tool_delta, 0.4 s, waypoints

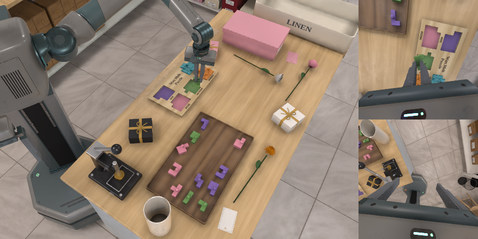R -453 740 363, 0 100 0, -89 0 -45, 128. L 88 1031 947, 0 100 0, -97 0 25, 12. Base. Camera 1142, 0 82 57, 100 0 0

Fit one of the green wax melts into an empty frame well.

R500500500500500500500 L489507536500500545495 B500500500
